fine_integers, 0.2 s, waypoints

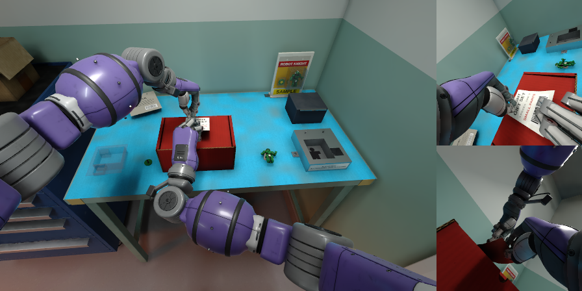R 590 -9 149, 83 -42 -37, 43 5 90, 0, tips 15 43 123, 24 56 125, 6 54 125, -10 43 56. L 668 2 150, 2 -1 -100, -71 71 -2, 0, tips 15 -42 124, 24 -51 125, 6 -50 125, -10 -41 60. Base. Head -8 47. Camera 147 -11 556, 68 -9 -73, -14 -99 0
59046,-887,14861,15605,12398,5571,0,1533,4310,12291,2380,5603,12454,579,5409,12507,-1026,4329,5610,66849,168,14988,-11940,28936,-209,0,1506,-4189,12435,2409,-5064,12519,622,-5030,12511,-992,-4134,6027,0,0,0,-1395,8191

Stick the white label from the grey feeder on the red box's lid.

58502,-829,13375,15628,12392,5585,0,1543,4763,12171,2294,5386,12370,559,5058,12354,-1024,4310,5633,66667,-1499,13308,-11835,28959,-296,4,1528,-4598,12311,2265,-4852,12430,641,-4799,12385,-991,-4086,6051,-7,2,0,-1392,8191
